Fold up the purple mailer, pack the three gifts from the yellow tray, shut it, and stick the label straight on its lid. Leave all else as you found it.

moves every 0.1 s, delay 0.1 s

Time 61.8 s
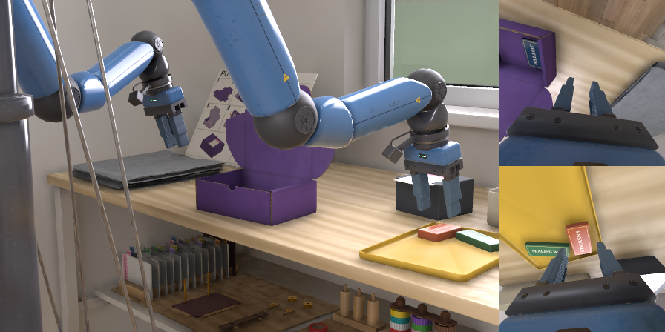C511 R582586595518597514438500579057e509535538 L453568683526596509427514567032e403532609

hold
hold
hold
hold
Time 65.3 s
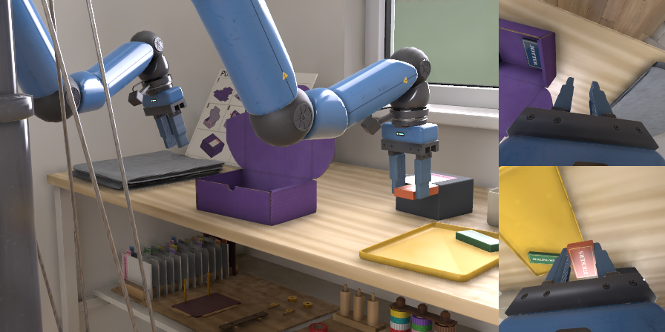C511 R566578597505600504436500577044e506535542 L453568683526596509427514567032e403532609

R446493523500497501500
R447493524500496501500
R448495527500496501500
R451497532500497501500
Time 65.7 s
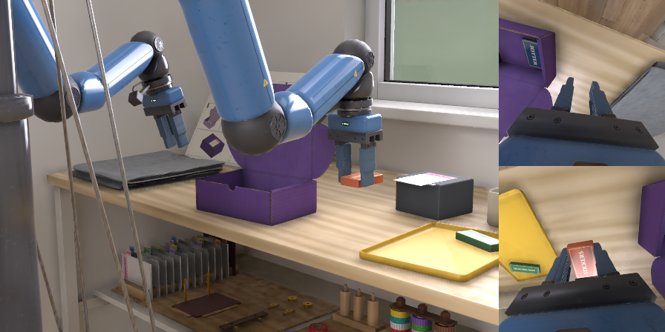C511 R542575608505600504432500573044e496538542 L453568683526596509427514567032e403532609

R455499537500497500500
R457502540500496500500
R460505542500496501500
R462506544
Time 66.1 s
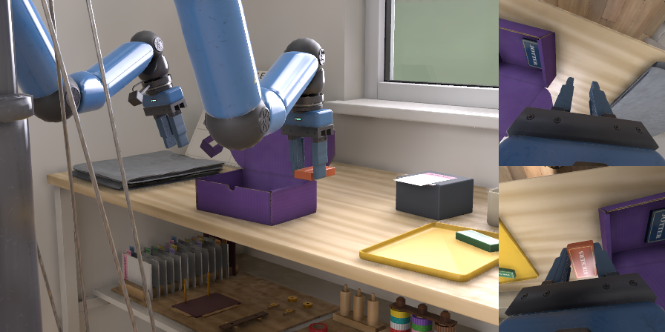C511 R522575623505600503428501569044e490536549 L453568683526596509427514567032e403532609

R466506541501499500500
R473507534
R482505523
R492502511
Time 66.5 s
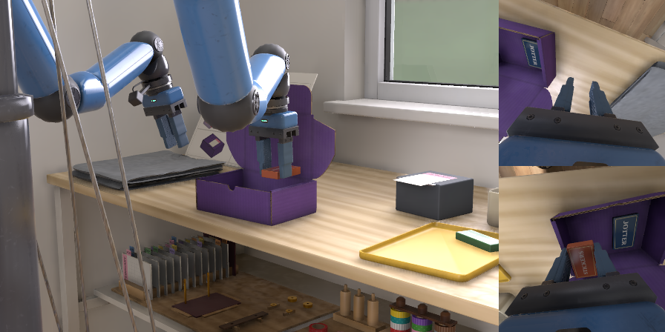C511 R507578641504600504427501568044e486530561 L453568683526596509427514567032e403532609

hold
hold
hold
hold
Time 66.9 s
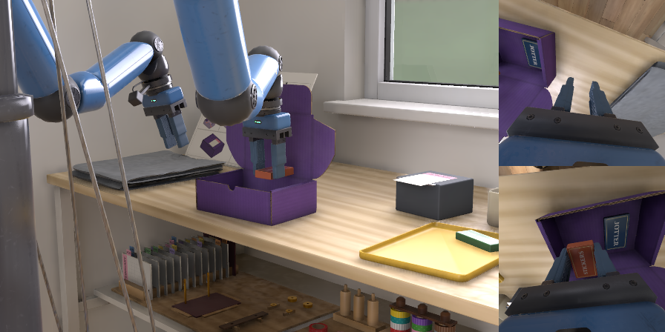C511 R505578644504600504427500568044e486529564 L453568683526596509427514567032e403532609

hold
R499515500
R499531500
R500537499
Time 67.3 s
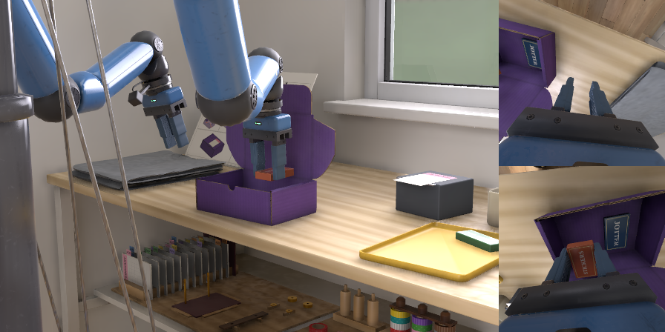C511 R505579644504600505427500568044e486529563 L453568683526596509427514567032e403532609

R500534499
R500526500
R500516500
R500508500
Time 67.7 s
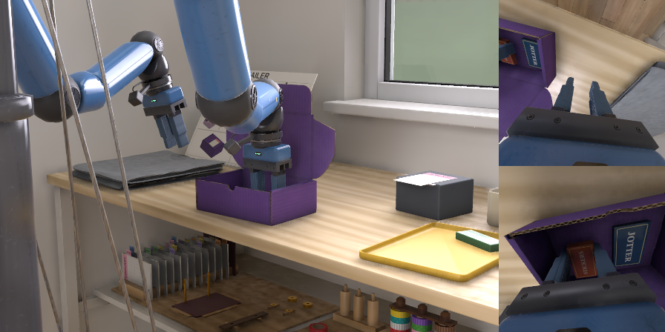C511 R505596644504600504427500568044e486529563 L453568683526596509427514567032e403532609

R500503500
R500501500
hold
hold
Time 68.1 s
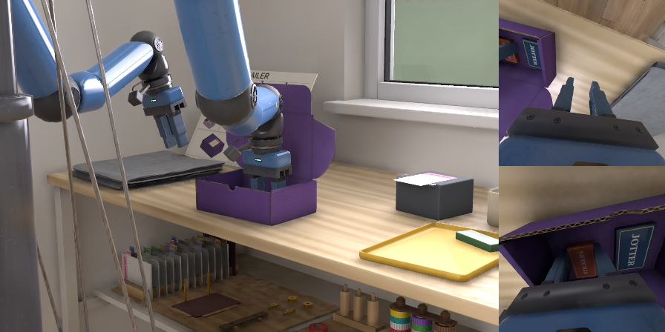C511 R505598644504600504427500568044e486529564 L453568683526596509427514567032e403532609

R500501500499500501513
hold
R500501500500500500500
hold
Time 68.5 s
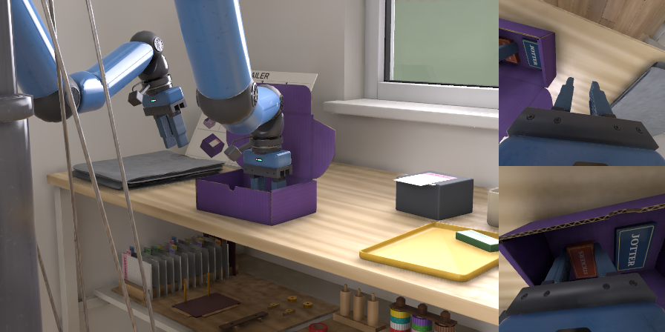C511 R505598644503600503427500568050e486528564 L453568683526596509427514567032e403532609

hold
R500499499
R500489499
R500473500
R501458498500499500500
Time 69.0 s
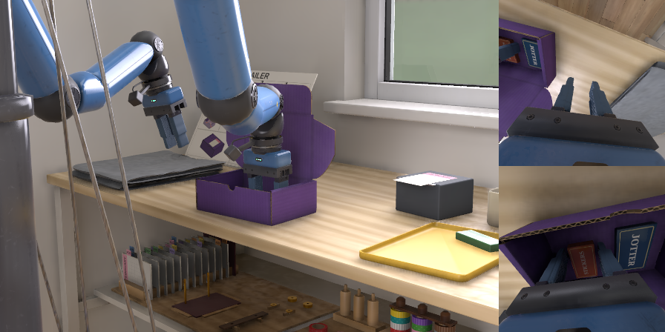C511 R505598644503600503427500568057e486529564 L453568683526596509427514567032e403532609

R504448495500498500500
R514456484501494500500
R529476468502487500500
R538491457502483499500
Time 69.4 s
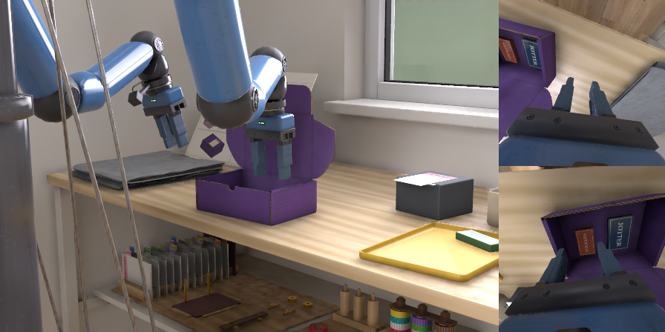C511 R507577641504600505423499564057e487531561 L453568683526596509427514567032e403532609

R541496453502481499500
R542498455503481500500
R543498457503482500500
R546498461502482499500
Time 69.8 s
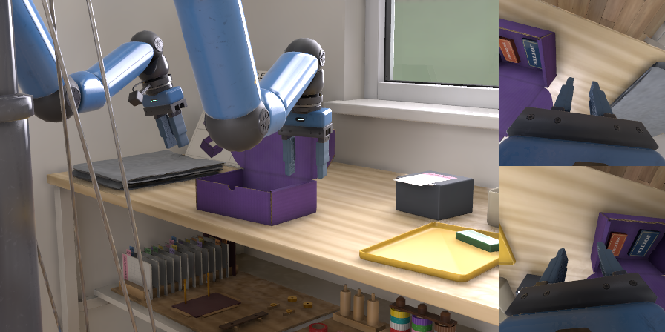C511 R525574621502599511409497541057e491538546 L453568683526596509427514567032e403532609

R549499466502482499500
R552500470502482499500
R555500474503482499500
R556500475503482499500
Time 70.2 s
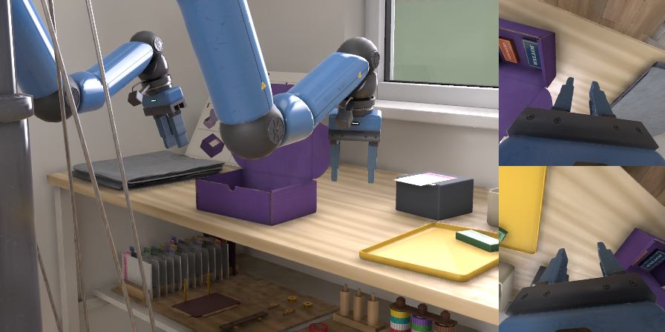C511 R547574606499599515401497514057e497538539 L453568683526596509427514567032e403532609

R555500475503482499500
R554502474502482499500
R553505473502483498500
R551510471502485498500
